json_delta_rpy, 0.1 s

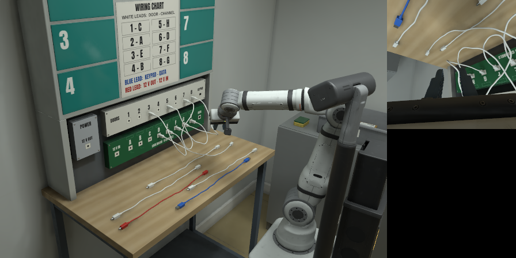R 450 -40 182, 47 -48 -75, 72 69 1, 28. Base. Camera -236 1134 774, 52 -75 -41, -81 -58 2

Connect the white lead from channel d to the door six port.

{"arm": {"position": {"x": -3.0, "y": -24.4, "z": -5.2}, "rotation": {"roll": 0.2, "pitch": 0.0, "yaw": -2.7}}}
